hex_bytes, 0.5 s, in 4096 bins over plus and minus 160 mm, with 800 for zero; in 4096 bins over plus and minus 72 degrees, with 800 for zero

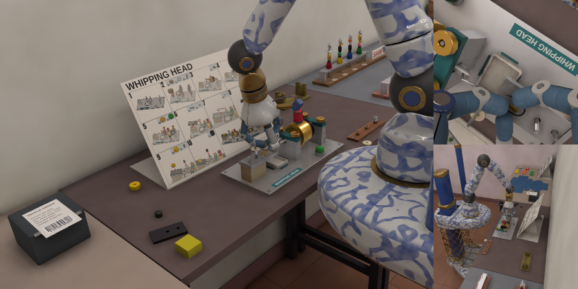R 82 509 983, 19 97 18, -69 26 -68, 10, tips 0 -6 131, 15 7 132, -15 7 132. Base. Camera 581, -4 45 89, 100 9 0

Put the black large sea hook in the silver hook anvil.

80482988A8147F77ECFFF800800800800800800800800800800800800
